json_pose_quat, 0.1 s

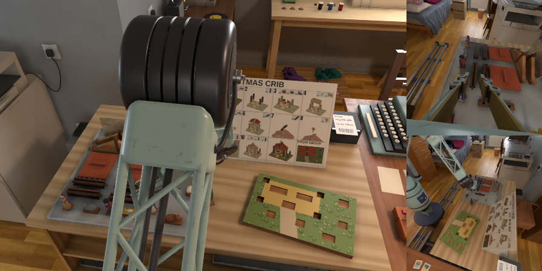R 795 226 77, 0 71 -71, 100 0 0, 34. Base. Camera 184 -89 888, 73 13 -67, 16 -99 -2
{"arm": {"position": [0.795, 0.226, 0.077], "rotation": [0.270, -0.652, -0.655, -0.271], "gripper": 0.034}, "base": [0.000, 0.000, 0.000]}

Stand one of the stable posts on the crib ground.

{"arm": {"position": [0.794, 0.246, 0.056]}}
